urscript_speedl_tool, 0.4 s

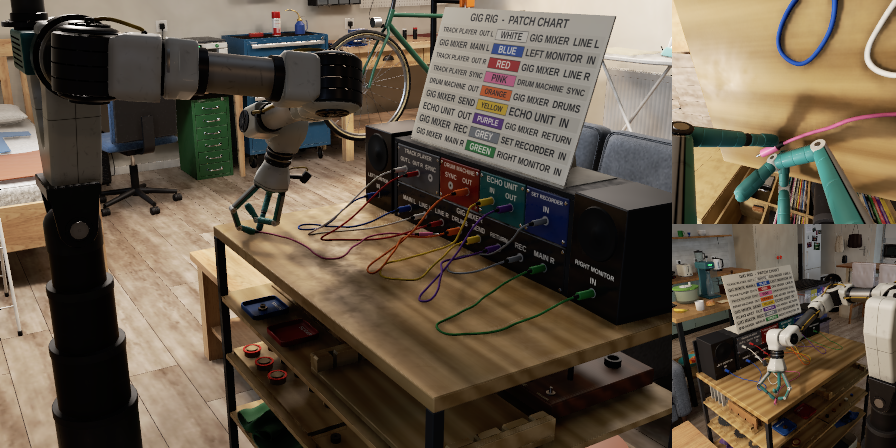R -196 587 1671, -29 95 14, -4 13 -99, 35, tips 0 -14 167, -38 -22 123, -13 7 168. Base. Camera 569, -1 31 95, 100 2 0

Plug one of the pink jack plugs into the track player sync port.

speedl(in_tool([0.000, 0.000, 0.000, 0.00, 0.00, 0.00]), a=5)
rq_move(211)
set_thumb([0.000, 0.009, 0.009])
set_index([0.000, 0.000, 0.000])
set_middle([0.012, -0.005, 0.010])
set_base([0.000, 0.000, 0.000])
